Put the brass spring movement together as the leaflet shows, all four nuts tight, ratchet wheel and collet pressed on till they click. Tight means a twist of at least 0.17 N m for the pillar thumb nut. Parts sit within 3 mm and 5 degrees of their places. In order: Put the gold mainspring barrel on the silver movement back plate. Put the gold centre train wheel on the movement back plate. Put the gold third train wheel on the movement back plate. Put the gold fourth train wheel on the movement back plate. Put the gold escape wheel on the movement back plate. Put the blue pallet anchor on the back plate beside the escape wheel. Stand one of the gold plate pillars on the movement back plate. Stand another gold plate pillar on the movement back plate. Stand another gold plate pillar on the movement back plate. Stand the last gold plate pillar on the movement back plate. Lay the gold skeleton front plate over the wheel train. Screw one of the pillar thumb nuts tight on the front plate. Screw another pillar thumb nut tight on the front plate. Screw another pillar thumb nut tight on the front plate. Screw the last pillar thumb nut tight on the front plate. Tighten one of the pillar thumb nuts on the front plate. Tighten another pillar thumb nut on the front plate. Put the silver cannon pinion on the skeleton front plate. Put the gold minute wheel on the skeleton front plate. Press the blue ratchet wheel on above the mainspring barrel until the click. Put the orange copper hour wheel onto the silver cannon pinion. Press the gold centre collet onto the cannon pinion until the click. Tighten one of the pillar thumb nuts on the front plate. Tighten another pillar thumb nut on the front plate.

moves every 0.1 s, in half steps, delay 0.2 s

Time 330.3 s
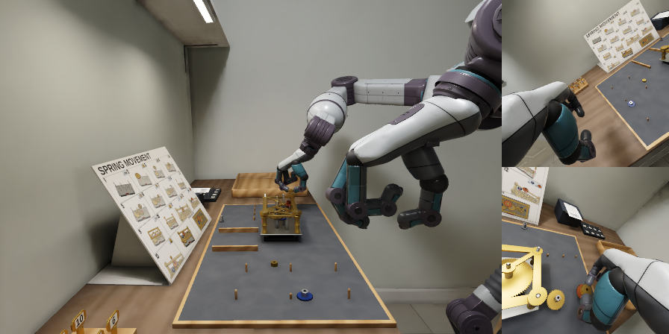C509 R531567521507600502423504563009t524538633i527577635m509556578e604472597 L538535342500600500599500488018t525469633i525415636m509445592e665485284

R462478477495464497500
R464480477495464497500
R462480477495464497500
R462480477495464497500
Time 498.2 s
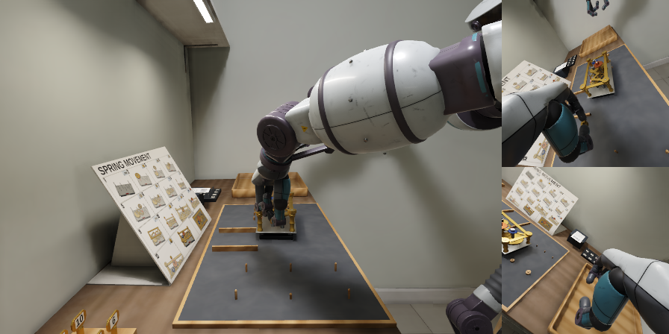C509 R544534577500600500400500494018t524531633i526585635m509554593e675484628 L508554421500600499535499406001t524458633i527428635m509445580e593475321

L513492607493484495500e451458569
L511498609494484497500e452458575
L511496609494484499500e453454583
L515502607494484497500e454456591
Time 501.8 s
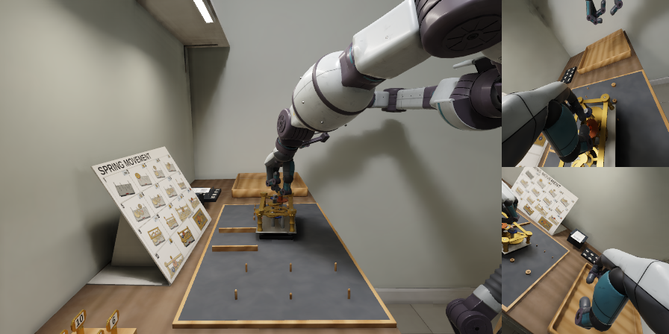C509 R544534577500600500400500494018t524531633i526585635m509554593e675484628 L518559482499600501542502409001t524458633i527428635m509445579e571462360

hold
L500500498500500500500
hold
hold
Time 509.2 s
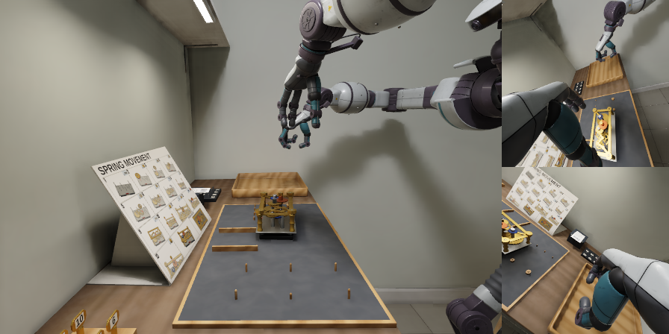C509 R545534577500600500400500494018t524531633i526585635m509554593e675484628 L527500458498600503541503409100t521504653i529385654m506381654e593442333

L395514484511500505500t500489500i500511500m500511500e470546514
L409522487509500505500t500489500i500511500m500511500e472546514
L444528492t500488500i500511500m500511500e481534509
L477532497503498504500t500489500i500511500m500511500e492520501
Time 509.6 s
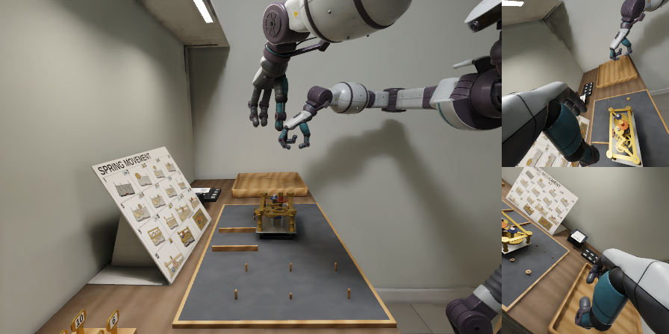C509 R544534577500600500400500494018t524531633i526585635m509554593e675484628 L505502455496599510540511409074t521491653i529398655m506395654e586451337

L496522499t500489500i500511500m500511500e500504498
L502506500500500502500t500490500i500506500m500511500e502500498
Lt500491500i500505500m500505500
Lt500492500i500504500m500505500
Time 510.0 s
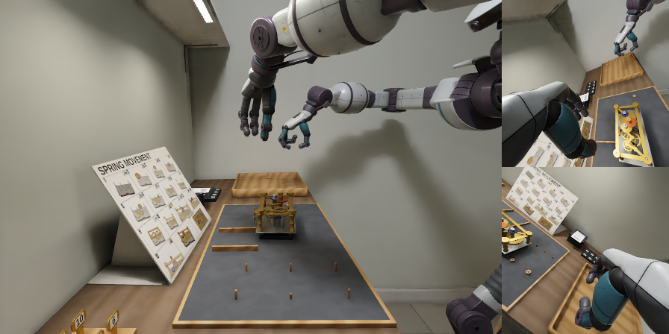C509 R544534577500600500400500494018t524531633i526585635m509554593e675484628 L502506455495599511540512409047t521478653i529411655m506409654e585454337

Lt500499500m500501500
Lt501489498i500511498m500506499
Lt500499500i501500500m500502500
Lt500495500i500502500
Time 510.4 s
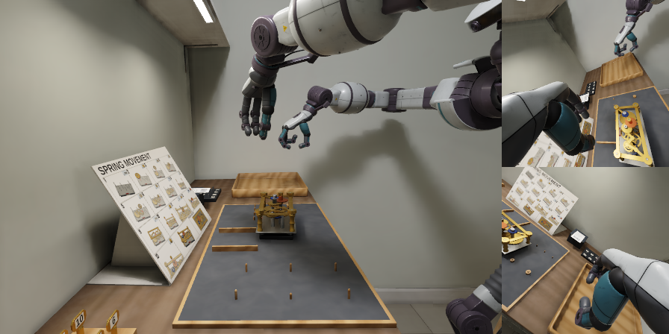C509 R544534577500600500400500494018t524531633i526585635m509554593e675484628 L502506455495599511540512409036t521471653i529416654m506413654e585454337

Lt500503501i500495501
hold
Lm500499500
Lt500501500
hold
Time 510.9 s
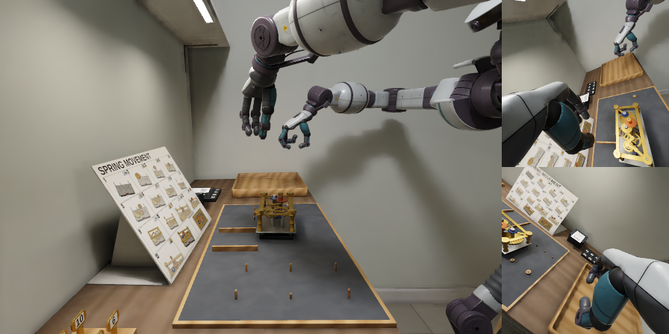C509 R544534577500600500400500494018t524531633i526585635m509554593e675484628 L502506455495599511540512409034t522469653i530415655m506414654e585454337

L500502500
L500514500
L500528500
L500542498
L500550498e496516499
L500554500e496518499
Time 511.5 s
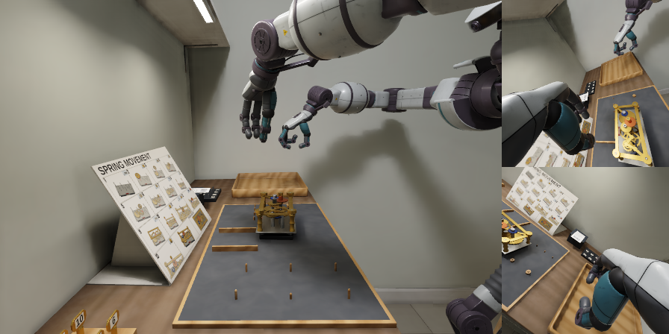C509 R544534577500600500400500494018t524531633i526585635m509554593e675484628 L503510455495599511540512409035t522469653i530415655m506414654e585456337

L500552502e494518501
L500554500e496520499
L500552500
L502556500
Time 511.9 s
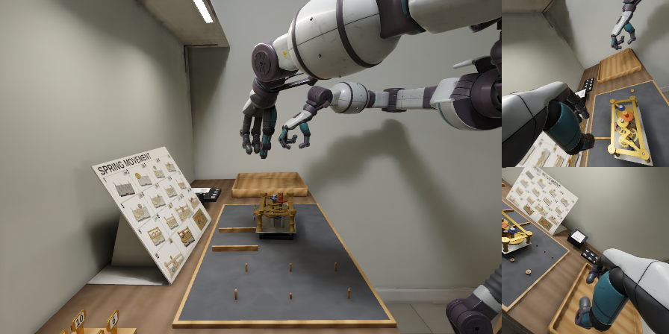C509 R544534577500600500400500494018t524531633i526585635m509554593e675484628 L502522455495599511540512409035t522469653i530415655m506414654e584460337

L500552500
L500554500e494522501
L500554500e494518503
L500554500e493520505
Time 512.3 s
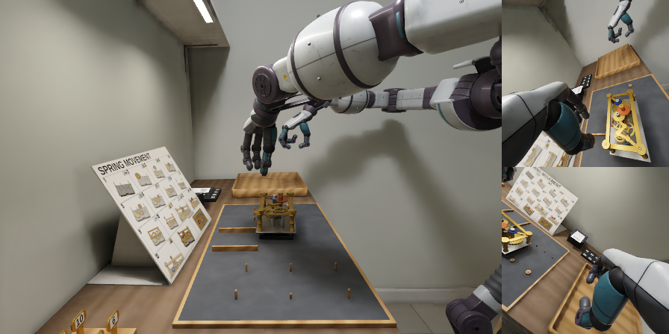C509 R544534577500600500400500494018t524531633i526585635m509554593e675484628 L502534455495599511540512409035t522469653i530415655m506414654e582466337

L502556500e492528503
Re500496500 L500552500e492524501
L500552500e494524503
L498540500e496518503
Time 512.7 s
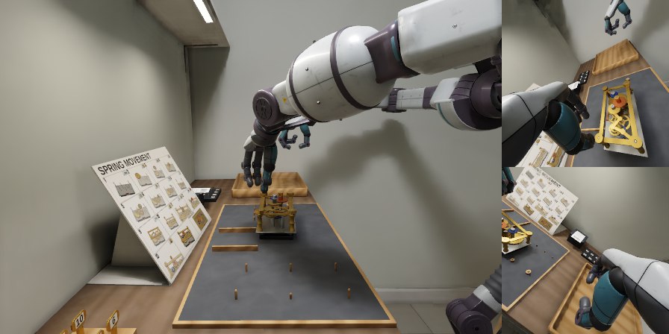C509 R544534577500600500400500494018t524531633i526585635m509554593e675484628 L502546455495599511540512409035t522469653i530415655m506414654e581471337

L504540497e496516503
L498512500e498504502
L502510500
hold
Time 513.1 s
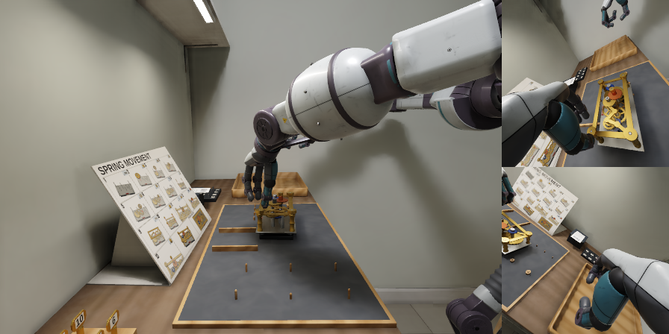C509 R544533577500600500400500494018t524531633i526585635m509554593e675483628 L502553455495599511540513409035t522469653i530415655m506414654e580474338

hold
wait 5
L500508500
L500516502
L500524502
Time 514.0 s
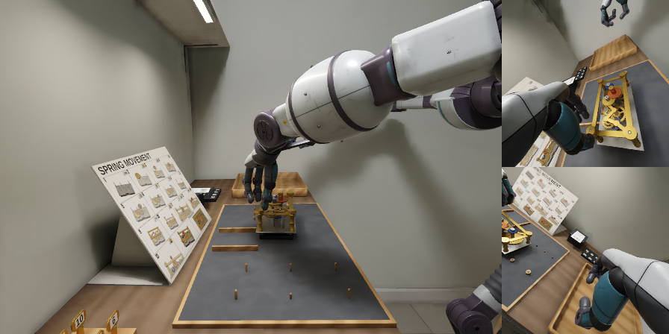C509 R544534577500600500400500494018t524531633i526585635m509554593e675483628 L502554455495599511540512409035t522469653i530415655m506414654e580474338

L498524500
L500520500
L500514500
hold
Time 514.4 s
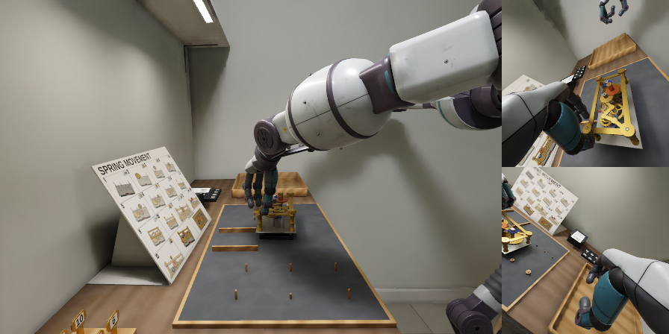C509 R544534577500600500400500494018t524531633i526585635m509554593e675483628 L502559455495599511540512409035t522469653i530415655m506414654e580477338

hold
hold
Lt500497500i500503500m500503500
Lt500495500i500505500m500505500
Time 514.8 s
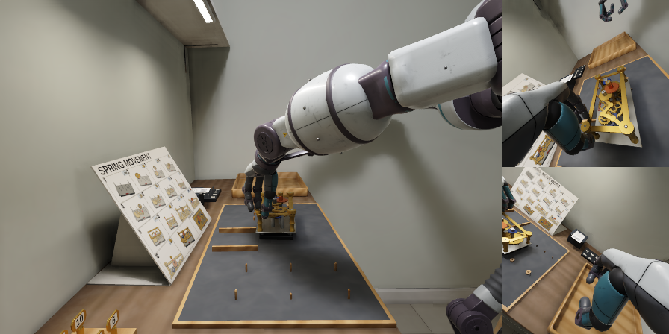C509 R544534577500600500400500494018t524531633i526585635m509554593e675483628 L502560455495599511540512409035t522469653i530415655m506414654e580478338

hold
Lt500496500i500505500m500505500
Lt500497500i500505500m500505500
Lt500497500i500505500m500505500
Lt500496500i500501500m500505500
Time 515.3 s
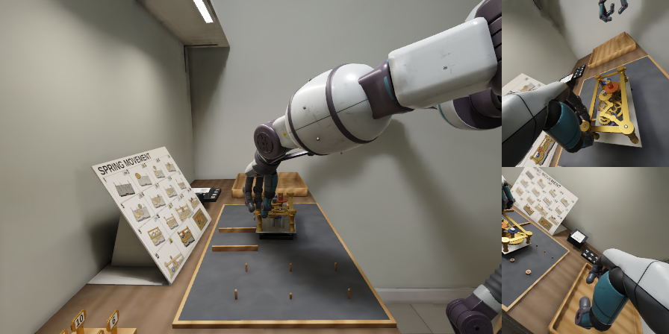C509 R544534577500600500400500494018t524531633i526585635m509554593e675483628 L502560455495599511540512409023t522464653i530420655m506420654e580478338

Lt499496500m500505500
Lt499501500i500499500m500505500
Lt500494498i500505498m500502499
Lt502481494i500514496m500505497
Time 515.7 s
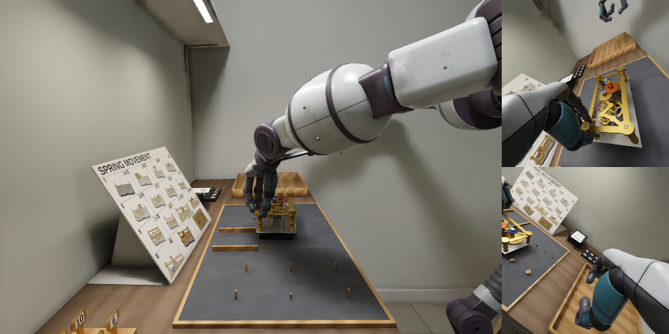C509 R544534577500600500400500494018t524531633i526585635m509554593e675483628 L502560455495599511540512409018t522462654i530421655m506425655e580478338

Lt503473491i500519494m501507496
hold
Lt502474491i499518494m501508497
Lt503471489i499520493m500509496
Lt503469488i499521492m500510496
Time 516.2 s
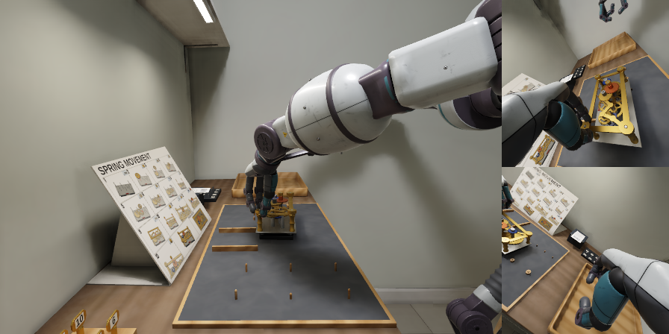C509 R544534577500600500400500494018t524531633i526585635m509554593e675483628 L502560455495599511540512409014t522460653i530424655m506426654e580478338

hold
Lt503468487i498521491m501510495
Lt504466486i498521491m501511495
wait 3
L496500501500522500500
L496500499500546500500e490564512
